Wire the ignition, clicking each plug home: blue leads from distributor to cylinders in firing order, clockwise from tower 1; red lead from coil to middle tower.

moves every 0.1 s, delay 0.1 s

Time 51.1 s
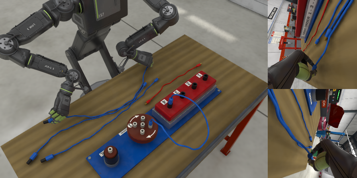C550 R409729405429566475533500405004t515534624i515562625m506544566r490541558l479540553e367662447 L523742507527580554409502542002t515465624i516440625m507456567r490460559l479460553e546666520

R544465511500501496500m500500497l500501498 L520483501494497500500
R544467512501502494500 L521483501494497499500
R545468513501503493500t504528488m500501498r500501499l500501499e529502483 L522484501493496499500m500499498r499499499l500499499
R545469512501503492500e533500483 L523485501492495499500
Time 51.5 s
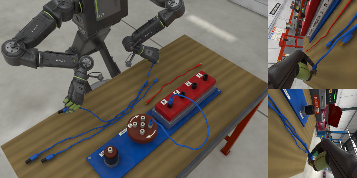C550 R429715410434572478530498405004t516534624i515562625m506544563r490542557l478541551e379664440 L532736506525584548407507537002t515465624i516440625m507456564r490459557l479459552e553658526

R546470512501503490500e536492483 L524485501491495499500
R546472513502504488500e538479483 L524486501490495499500r500499499l500499499e518492523
R546472513502504487500e538473486 L524486501489495499500
R547473513502504486500e535476489 L524486502489495499500
